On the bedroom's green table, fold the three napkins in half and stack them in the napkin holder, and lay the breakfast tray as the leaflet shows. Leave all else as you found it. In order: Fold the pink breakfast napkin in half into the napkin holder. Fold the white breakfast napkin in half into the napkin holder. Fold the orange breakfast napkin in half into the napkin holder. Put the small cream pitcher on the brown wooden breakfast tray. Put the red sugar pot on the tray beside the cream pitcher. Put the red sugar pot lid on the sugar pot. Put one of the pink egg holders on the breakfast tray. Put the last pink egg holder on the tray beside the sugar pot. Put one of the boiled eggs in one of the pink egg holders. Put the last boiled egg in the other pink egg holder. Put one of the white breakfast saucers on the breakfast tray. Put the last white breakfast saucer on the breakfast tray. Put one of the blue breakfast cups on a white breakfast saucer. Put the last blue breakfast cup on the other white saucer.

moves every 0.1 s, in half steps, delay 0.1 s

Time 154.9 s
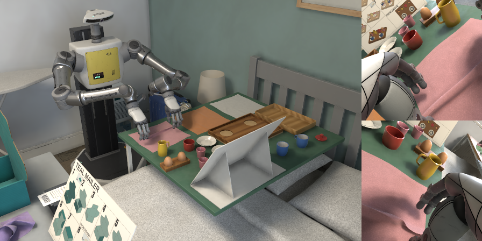C528 R448735656500600500551500414049t513518634i525583635m506584635r489584631e347687674 L486736686500600501449499586050t513482634i525416636m507416636r489416631e500711789

R509510506502496501500 L500508506503496503500
R509514504501496502500 L502510509503496503500
R507514504501496502500 L500510506504496501500
R505514505 L499514504
R501516504 L498514501500498500500
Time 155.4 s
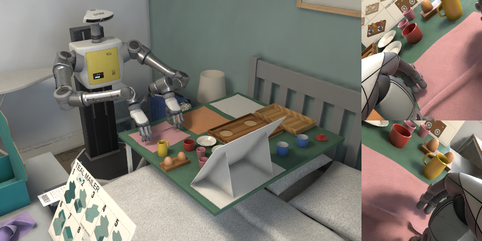C528 R451739657498600502554503416049t513518634i525583635m506584635r489584631e349689674 L487739688497600504446495584050t513482634i525416636m507416636r489416631e499712789

R498512501 L499512502
R498506499 L499506502500500500500
hold
hold
Li500501500
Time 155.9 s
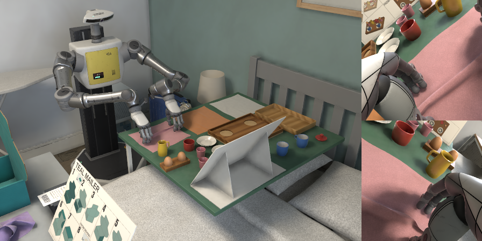C528 R451741657499600502554503416049t513518634i525583635m506584635r489584631e349690675 L487741688497600504446495584050t513482634i525416636m507416636r489416631e499713790

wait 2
Rt501504500i500496500m500497500r500496500 Lt501496500i500504500m500504500r500504500
Rt501507499i499498500m500499500r500495500 Li500503500m500502500r500506500
Rt502519497i499491499m500495499 Lt501483497i499510498m500505498r500506500
Rt500501500i500498500m500498500 Lt500499500i500503500m500503500r500501500
Rt500505499i500496499m500497499 Lt500495499i500504499m500503499r500501500
Rt499492501i500502500m500499500 Lt499506502i501498501m500501501r500499500
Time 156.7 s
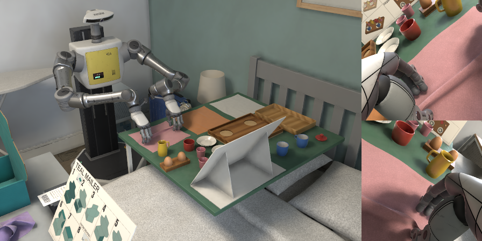C528 R451741657499600502554503416034t515528634i525577635m506579635r489579631e349690675 L487741688497600505446495584036t515474633i524423635m507421635r489421631e499713790

Rt500500501i500498501m500498501r500496500 Lt500500501i500502501m500502501r500504500
Rt500499501i500497501m500497501r500495500 Lt500499501i500503501m500504501
Rm500496500 Lt500495499i500502499m500501499r500505500
Rt500504499m500498499 Lt501484496i500509497m500505498r500505500
Rt501514497i500493498m500496499r500495500 Lt500498500i500504500m500503500r500503500
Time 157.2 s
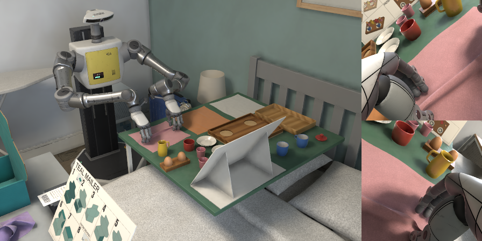C528 R451741657499600502554503416030t515528634i525574636m506575635r489574631e349690675 L487741688497600505446495584026t515469633i525428634m506425635r489427631e499713790

Rt500502500i500496500m500497500r500497500 Lt500500501m500504501r500504500
Rt500500501i500497500m500496501r500496500 Lt499503502i500501501m500503501
Rm500496501 Lt500496499i500503499m500502499r500503500
Rt500506499i500496499m500498500r500496500 Lt502480494i499512497m500506498r500504500
Rt502521493i499488496m500495497r500495500 Lt500499500i500499500m500501500r499500500
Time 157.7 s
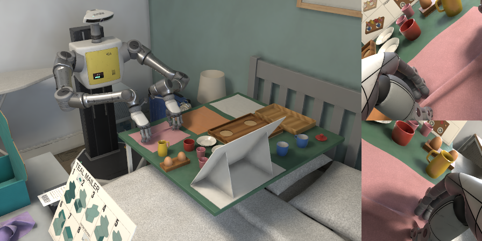C528 R451741657499600502554503416020t516533634i525568635m506570636r489569631e349690675 L487741688497600505446495584013t517462632i524434634m506430634r489432632e499713790

Rt500501500i500498500m500497499r500497500 Lt500490497i499504499m500503499r500502500
Rt499497502i501500502m500497501r500497500 Lt501481492i499511496m500507498r500503500
Lt503469484i498519492m500511496
Rt499497501i500501501m500501501 Lt502476487r500503500
Rt501515495i498491497m500495498r500496500 Lt502477488i498516494m499507498r500502500
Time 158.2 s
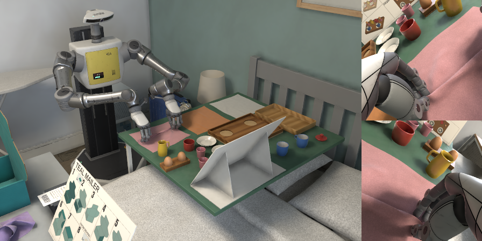C528 R451741657499600502554503416013t516537634i525565636m506566636r489564631e349690675 L487741688497600505446495584000t519450629i524438633m507439632r489436632e499713790

Rt500501500i500499500m500497500r499500500 Lt502477488i498517493r500502500
Rt500500501i500497500m500497500r500497500 Lt502477488i497519493m500506498r500503500
Rt499497502i501498501m500497501r500495500 Lt502477487i497520492m500507498r500503500
Rt500502501i500495500m500495500 Lt502476487r500503500
Rt501504500i500495500m500495500r500494500 Lt502476486i497521491m500507497
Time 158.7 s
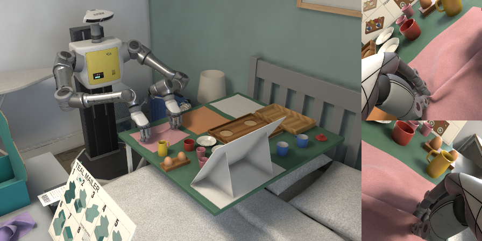C528 R451741657499600502554503416003t517541634i525558636m506560635r489558632e349690675 L487741688497600505446495584000t519448629i527438635m506440633r489440632e499713790

Rt501504500i500495500m500495500r500494500 Lt502476487m500508497r500502500
Rt501504500i500495499m500495500r500494500 Lt502476486
Rt501505500i500494499m500495500 Lt502475486i493520491m499509496r500502500
Rt501506500m500494500 Lt502475486
Rt501511497i498494498m500496498 Lt502475486
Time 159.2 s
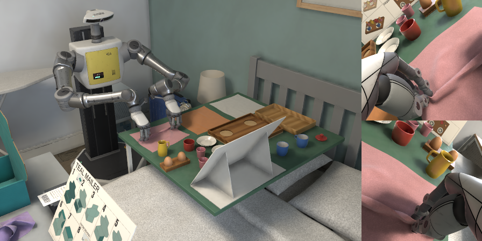C528 R451741657499600502554503416000t517542636i526555636m507555637r489551632e349690675 L487741688497600505446495584000t519447629i530440635m506440634r489443632e499713790

R498500501t503527489i495485494m499491495 Lt502475486m500510496
Rt506541479i493477489m499487492 Lt502475486i491520491r500501500
Rt506544476i493475487m499486492 Lt502475486
Rt506544476 Lt503474485i492522490
Rt506543476 Lt503474485i496524489m500510495r500501500
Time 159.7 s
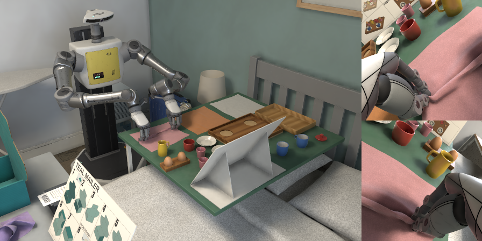C528 R451741657499600502554503416000t517544635i526554636m505553635r489551632e349690675 L487741688497600505446495584000t519447630i526437636m506440634r489444632e499713790

Rt506542476 Lt503474485
Rt506542476 Lt503474485m500511495
Rt506542476 Lt503474485i496526489
Rt506542477 Lt503474485i497527488
Rt506542477 Lt503474485
Rt506542477 Lt503474485r500501500
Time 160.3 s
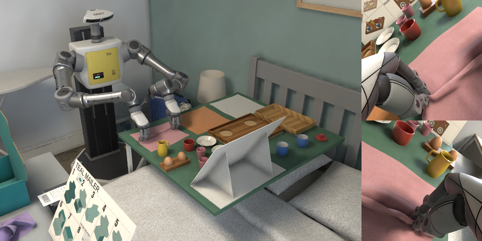C528 R451741657498600502554503416000t518545635i526554636m504552635r489551632e349690675 L487741688497600504446495584000t519446630i526438636m506441635r489445632e499713790

Rt506542476 Lt503474484
Rt506542476 Lt503474484
Rt506542476 Lt503474484
R499496502t506542477 L498496501t503473484
R499494502t506542477 L498492501t503474484
R498490501t506542477 L498488499t503474484
R498484501t506542477 L500484500t503473484
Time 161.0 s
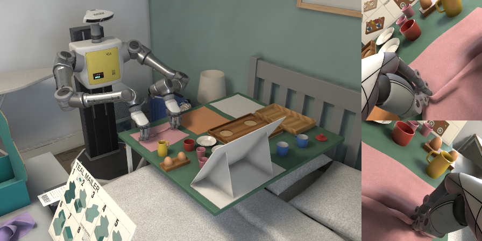C528 R451740657498600502554503416000t518545635i526554636m504552635r489551632e349689675 L487740688497600505446495584000t519446630i528438636m506441635r489446632e499713790

R498480501t506542477 L498480501t503473484
R499478502t506542477 L498478501t503474484
R499474502t506542477 L499476502t503474484
R499474502t506542476e504498501 L499474502t503473484
R498474501t506541476 L498474501t503473484
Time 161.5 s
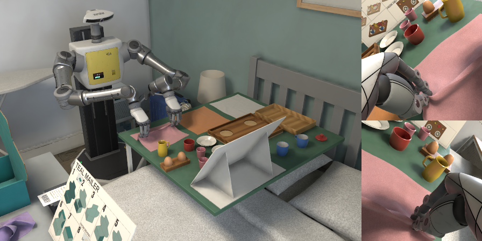C528 R451735657499600502554502416000t518545635i526554636m504552635r489551632e349687674 L487735688497600504446495584000t519446630i528438636m506440635r489446632e500710789

R498474501t506541477 L498474501t503473484
R499472502t506541477 L498474501t503474484m499512494
R499474504t506541477 L499474502t503474484
R498474501t506541477 L499474502t503473484
R498478501t506541477 L499478502t503473484
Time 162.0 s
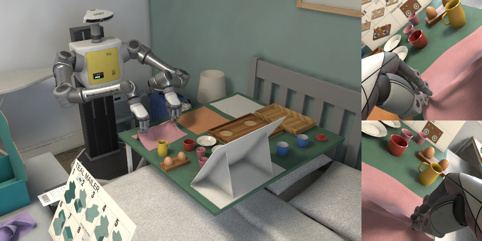C528 R451728657499600502554503416000t518545635i526554636m504552635r489551632e350684674 L487728688497600504446495584000t519446630i528438636m505441635r489446632e500707787

R499484502t506541477 L498484501t503474484
Rt506541477 L498490501t503474484
R498496501t506541477 Lt503474484
Rt506541477 Lt503474484
Rt506541477 Lt503474484
Rt506541477 Lt503474484
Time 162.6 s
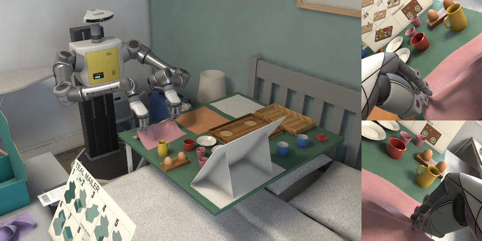C528 R451726657498600502554503416000t518545635i526554636m504552635r489551632e350682673 L487726688497600505446495584000t519446630i528438636m505441635r489446632e501706787

R500496500t506541477 L499496502t503474484
R500492500t506541477 L499492502t503474484
R498484501t506541477 L498484499t503474484
R498476501t506541477 L498476501t503474484e504482493
R498468501t506541477 L498468501t503474484
R498462501t506541477 L499462502t503474484
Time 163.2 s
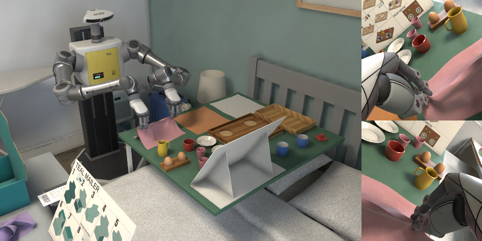C528 R451722657499600502554503416000t518545635i526554636m504552635r489551632e350680673 L487722688497600504446495584000t519446630i528438636m505441635r489446632e501703786

R498458501t506541477 L498460501t503474484
R499458502t506541477 L498458501t503474484
R499458502t506541477 L498458501t503474484
R497460503t506541477 L498460501t503474484
R497460503t506541477 L498458501t503474484
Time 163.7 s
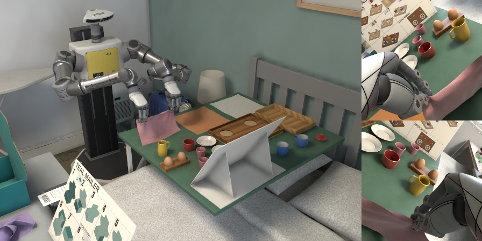C528 R451711657499600502554503416000t518545635i526554636m504552635r489551632e351674673 L487712688497600504446495584000t519446630i528438636m505441635r489446632e502697783

R499460502t506541477 L499458502t503474484
R498462501t506541477e510490503 L499462502t503474484
R498464501t506541477 L499466502t503474484
R499472502t506541477 L498474501t503474484
R499482502t506541477 L498480501t503474484
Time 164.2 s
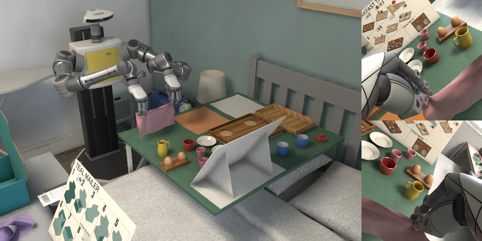C528 R451702657499600502554503416000t518545635i526554636m504552635r489551632e352669673 L487703688497600505446495584000t519446630i528438636m505441635r489446632e502692781

R498490501t506541477 L498488501t503474484
Rt506541477 Lt503474484
Rt506541477 Lt503474484
Rt506541477 Lt503474484
Rt506541477 Lt503474484
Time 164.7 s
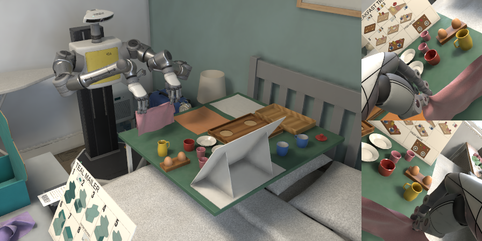C528 R450701657498600502554503416000t518545635i526554636m504552635r489551632e352669673 L487701688497600505446495584000t519446630i528438636m505441635r489446632e502692781

Rt506541477 Lt503474484
Rt506541477 Lt503474484
Rt506541477 Lt503474484
Rt506541477 Lt503474484
Rt506541477 Lt503474484
